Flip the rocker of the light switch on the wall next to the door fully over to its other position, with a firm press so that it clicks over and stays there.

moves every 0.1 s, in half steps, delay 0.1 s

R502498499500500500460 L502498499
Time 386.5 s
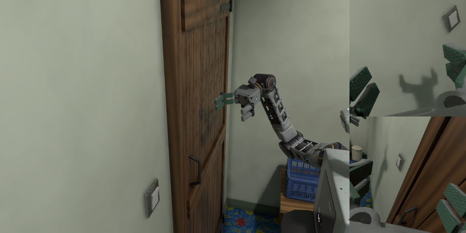C523 R547595485426524437434493575112e638667540 L499607326426526562567530568112e572684266

R496502489500502500460
R489508472500506500460
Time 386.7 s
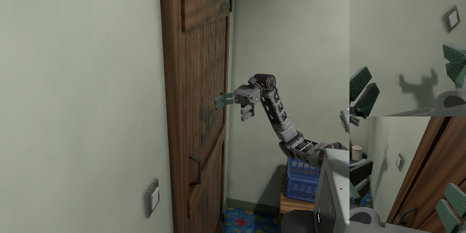C523 R547595485426524437434494575108e638667540 L499607327426526562567530568112e572684266

R477516453499512498460 L504496499
R466522433499516498460
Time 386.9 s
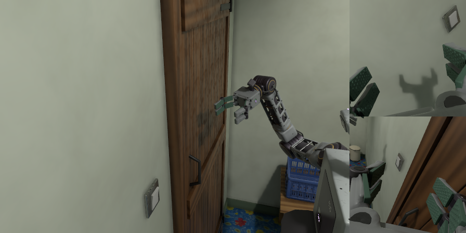C523 R544596481424524439436494577072e639666540 L499607327426526561567530568112e572684266

R460528422499520498460e497462511
R460530420499520496460e453482503
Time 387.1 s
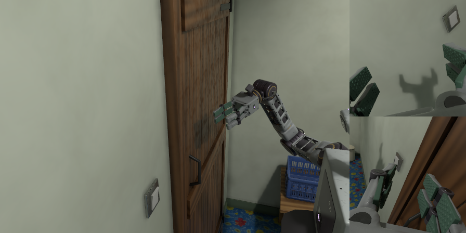C523 R540599473421525444441495581041e640662541 L499607327425526561567530568112e572684266

R459528423499520496469e421498496 L502498499
R459526425499518498500e415494491
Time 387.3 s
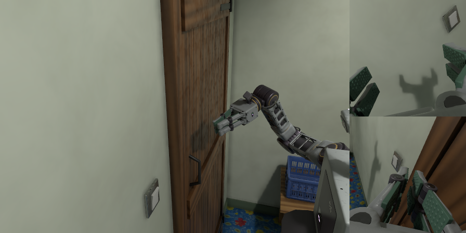C523 R535603465417527450447496585005e636660542 L500607326425526561567530568112e572684266

R460528427499518498500e414486486
R460530422499520498500e398490476
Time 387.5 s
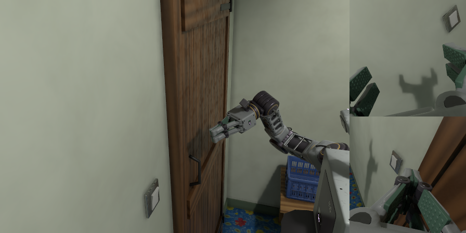C523 R530606457415527456453497588000e627659541 L499607326425526561567530568112e572684266

R458530421499520498500
R456532422499520496500
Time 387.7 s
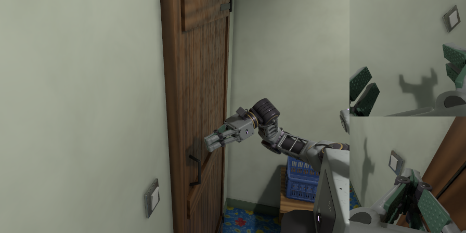C523 R525610448412528462460497592000e616658539 L499607326425526561567530568112e572684266

R454534422499522496500
R455534424499522496500
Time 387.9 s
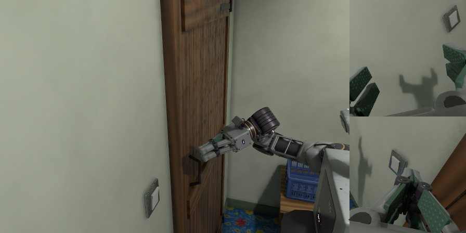C523 R520614440410530469467498594000e603657534 L499607326425526561567530568112e572684266

R453536427499522496500
R450538428499522496500
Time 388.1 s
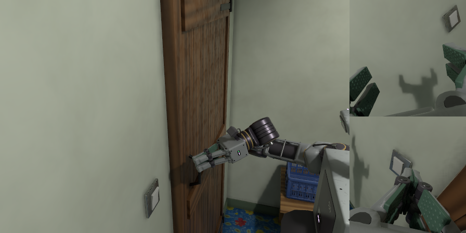C523 R514618431408531476475499597000e592656527 L499607326425526561567530568112e572684266

R450538434499520498500
R449536445499518498500
